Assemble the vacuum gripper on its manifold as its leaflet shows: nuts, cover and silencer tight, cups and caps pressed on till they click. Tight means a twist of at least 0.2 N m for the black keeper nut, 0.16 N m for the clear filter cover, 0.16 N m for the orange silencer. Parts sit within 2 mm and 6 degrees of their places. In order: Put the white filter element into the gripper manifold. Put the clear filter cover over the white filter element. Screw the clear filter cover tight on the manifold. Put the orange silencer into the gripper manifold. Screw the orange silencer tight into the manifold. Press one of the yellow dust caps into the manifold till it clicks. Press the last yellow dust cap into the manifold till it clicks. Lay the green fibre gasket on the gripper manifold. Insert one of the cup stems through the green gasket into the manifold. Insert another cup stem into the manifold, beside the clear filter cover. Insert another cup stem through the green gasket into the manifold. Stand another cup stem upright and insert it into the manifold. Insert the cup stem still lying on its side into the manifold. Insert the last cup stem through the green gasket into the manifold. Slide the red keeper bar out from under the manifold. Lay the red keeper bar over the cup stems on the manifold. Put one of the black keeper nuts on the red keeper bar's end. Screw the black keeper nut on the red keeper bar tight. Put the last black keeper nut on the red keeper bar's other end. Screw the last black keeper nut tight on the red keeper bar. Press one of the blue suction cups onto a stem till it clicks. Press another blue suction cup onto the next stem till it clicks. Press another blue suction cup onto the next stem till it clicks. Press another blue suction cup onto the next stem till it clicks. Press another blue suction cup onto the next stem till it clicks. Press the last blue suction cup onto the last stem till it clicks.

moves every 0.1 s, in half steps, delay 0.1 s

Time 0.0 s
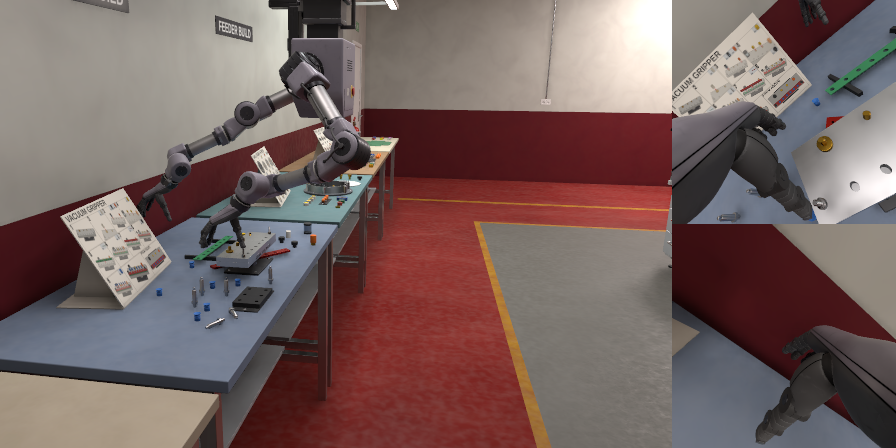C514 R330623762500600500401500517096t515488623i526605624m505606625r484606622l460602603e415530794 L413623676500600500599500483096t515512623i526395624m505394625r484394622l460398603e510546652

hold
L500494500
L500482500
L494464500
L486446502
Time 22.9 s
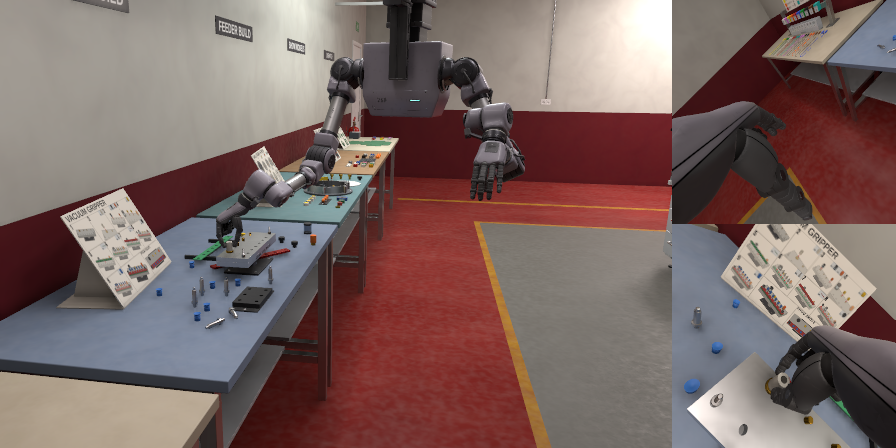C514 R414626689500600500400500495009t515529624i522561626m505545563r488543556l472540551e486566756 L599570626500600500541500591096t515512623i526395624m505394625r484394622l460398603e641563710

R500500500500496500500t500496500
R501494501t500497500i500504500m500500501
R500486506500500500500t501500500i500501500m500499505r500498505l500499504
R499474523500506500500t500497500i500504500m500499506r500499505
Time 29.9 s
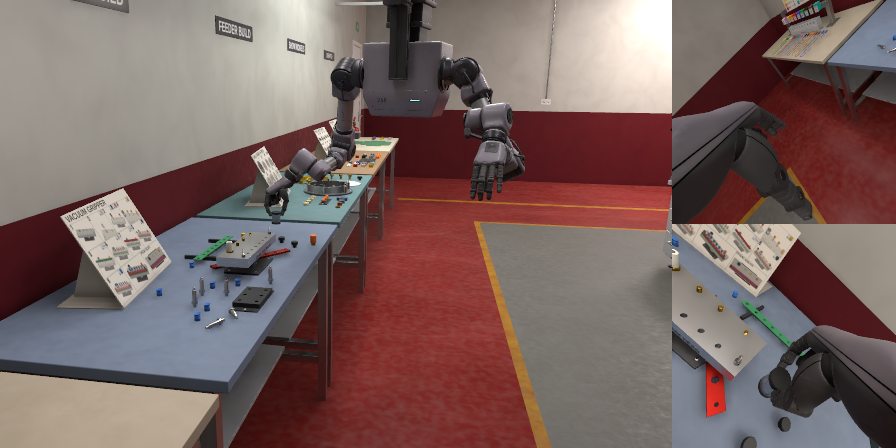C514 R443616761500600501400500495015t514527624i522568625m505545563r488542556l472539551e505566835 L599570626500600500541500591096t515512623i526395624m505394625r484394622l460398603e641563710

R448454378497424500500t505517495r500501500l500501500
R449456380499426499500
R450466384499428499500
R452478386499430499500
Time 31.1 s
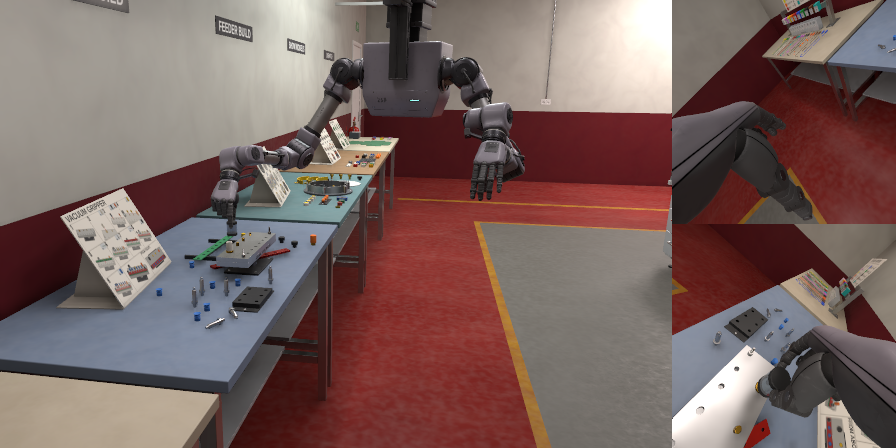C514 R414611692500600501494501400015t515527624i522568625m505545563r488543556l472540551e464564779 L598570626500600500541500591096t515512623i526395624m505394625r484394622l460398603e641564710

R499510493
R500506500500498500500t502517495
hold
hold
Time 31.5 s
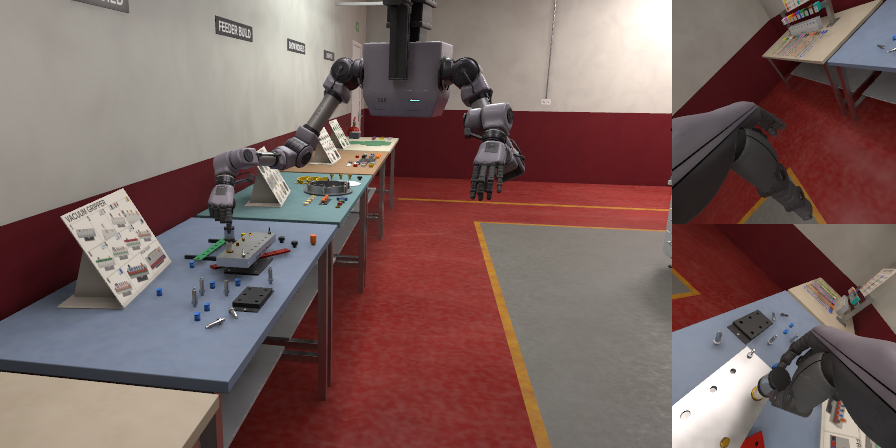C514 R413613689500600500501500400015t515527624i522568625m505545563r488543556l472540551e463562774 L599570626500600500541500591096t515512623i526395624m505394625r484394622l460398603e641563710

hold
R500504503
R498506504
R498510504
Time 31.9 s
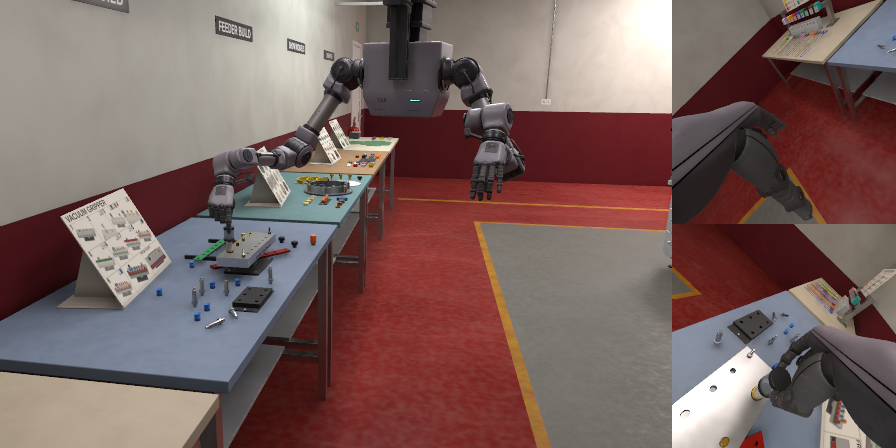C514 R413614689500600500501500400015t514527624i522568625m505545563r488543556l472540551e463562774 L599570626500600500541500591096t515512623i526395624m505394625r484394622l460398603e641563710

R499510501
R500512500
R501510499
R500512500
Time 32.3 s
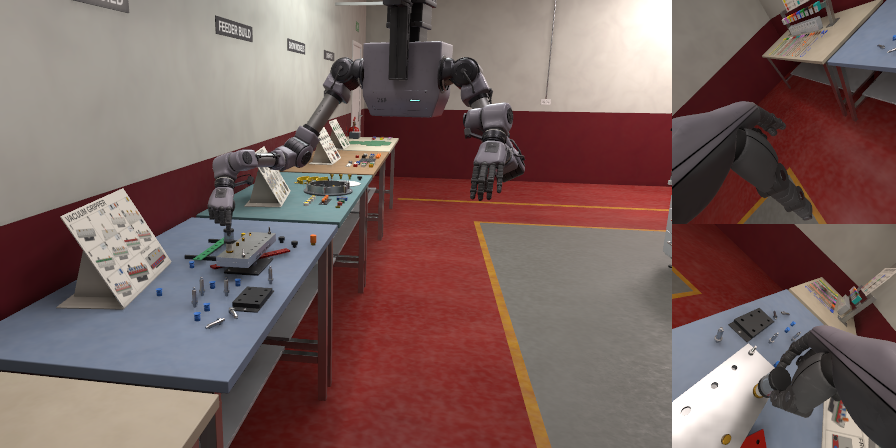C514 R413616690500600500501500400015t514527624i522568625m505545563r488543556l472540551e463562774 L599570626500600500541500591096t515512623i526395624m505394625r484394622l460398603e641563710

R500512500
R500512500
R501510499
R500510500
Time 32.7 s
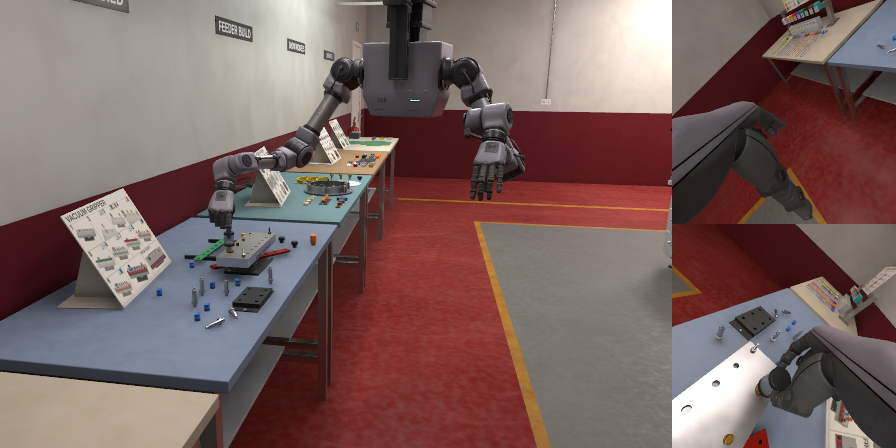C514 R413618690500600500501500400015t514527624i522568625m505545563r488543556l472540551e464562773 L599570626500600500541500591096t515512623i526395624m505394625r484394622l460398603e641563710

R500510500
R500512500
R500512500
R500512500
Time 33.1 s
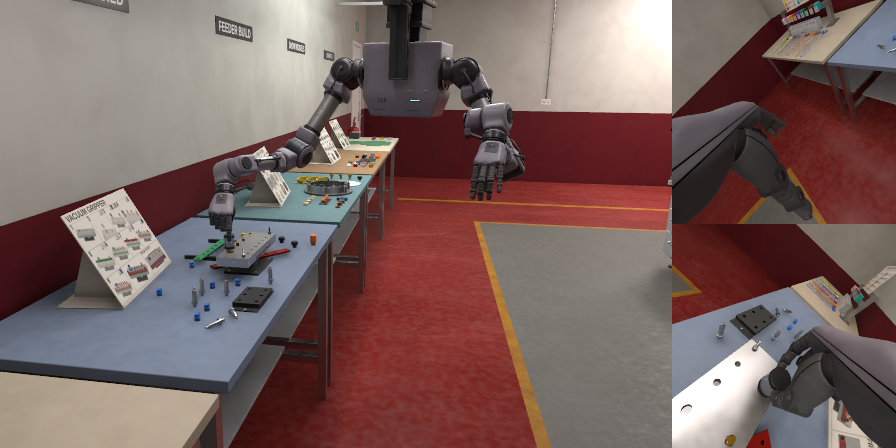C514 R413621690500600500501500400015t514527624i522568625m505545563r488543556l472540551e464562773 L599570626500600500541500591096t515512623i526395624m505394625r484394622l460398603e641563710

R499510501
R500506500
Rt504516496i498482494
hold
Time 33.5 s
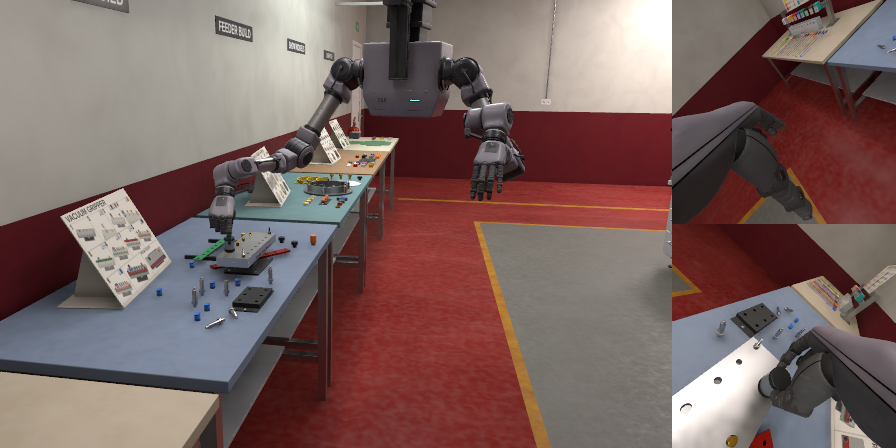C514 R413622690500600500501500400014t514527624i522568625m505545563r488543556l472540551e465562772 L599570626500600500541500591096t515512623i526395624m505394625r484394622l460398603e641563710

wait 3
R499502501
hold
hold
R500502503500524500500t504519495i498480494
R501502504500550500500i498480493
R501502504500576500500
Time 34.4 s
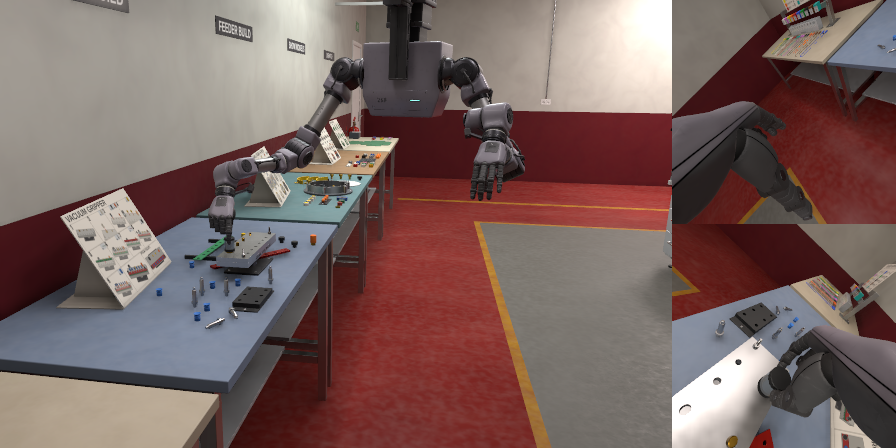C514 R413623689500600500500500400015t515527624i522568625m505545563r488543556l472540551e465563773 L599570626500600500541500591096t515512623i526395624m505394625r484394622l460398603e641563710

R501504504501594501500
R504504504501602501500
R504504504501606501500
R504504504501606501500
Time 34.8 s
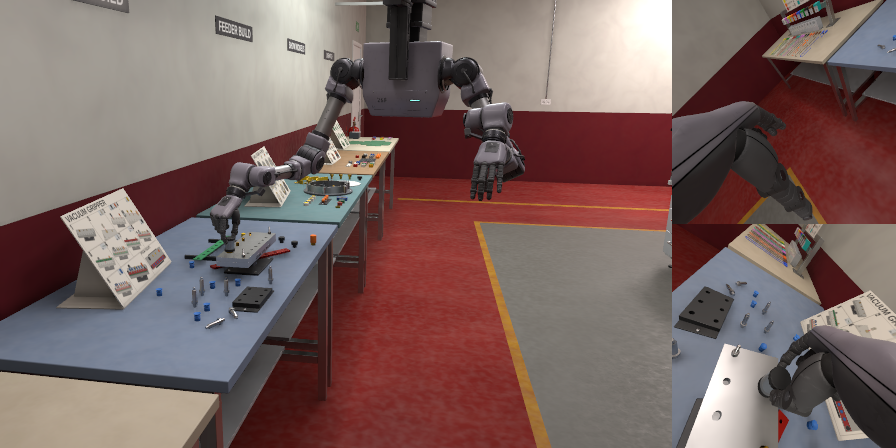C514 R413623690501600500439501421014t515527624i522568625m505545563r488543556l472540551e477569773 L599570626500600500541500591096t515512623i526395624m505394625r484394622l460398603e641563710

R506504503501606501500
R507504502501608501500
R507504502501604501500
R506504500501604501500
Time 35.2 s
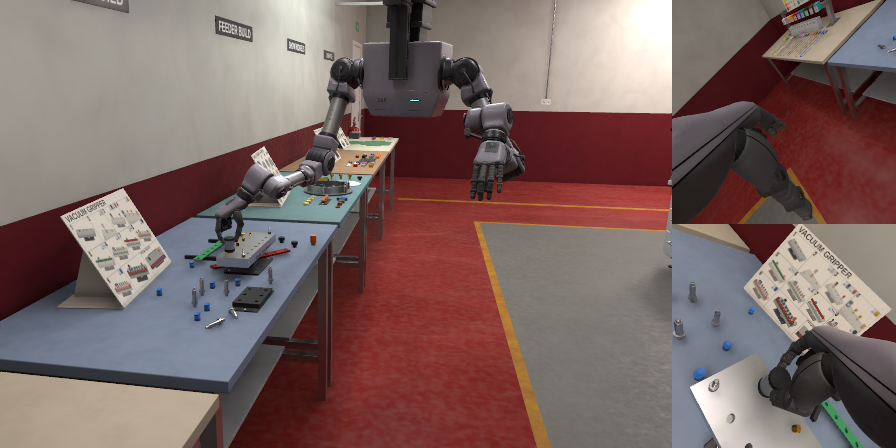C514 R414623690501600499401501484014t515527624i522567625m505545563r488543556l472540551e486569761 L598570626500600500541500591096t515512623i526395624m505394625r484394622l460398603e641563710

R506504500503604500500t503515496i499485495
R506502500503588500500t501505499i500495499
R504502499503566500500t501500500i500501500
R503502500503538500500t501499500
